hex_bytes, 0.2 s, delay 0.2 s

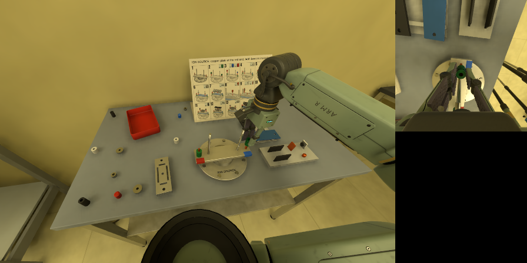R 190 373 330, -1 100 0, 27 0 -96, 19. Base. Head 2 45. Camera 1328, 0 71 70, 100 0 0

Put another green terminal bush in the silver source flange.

8017FF868800800800E1F800800800800800
